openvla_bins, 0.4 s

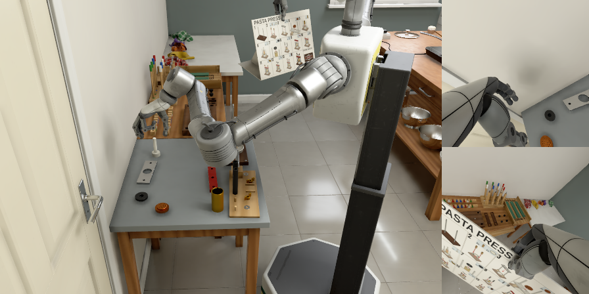R 320 -674 2006, 15 93 34, -60 -19 78, 0, tips 18 44 133, 26 56 136, 7 56 135, -11 46 60. L -249 -51 1410, 1 86 50, 99 -8 12, 68, tips 12 -9 134, 25 -93 135, 7 -93 135, -11 -43 72. Base. Camera 1007, 0 -86 -51

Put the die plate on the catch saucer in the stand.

128 128 128 128 128 128 0 128 128 128 128 128 128 128 128 128 128 128 128 128 128 128 128 128 128 167 128 128 128 128 128 128 128 128 128 128 128 128 132 112 95
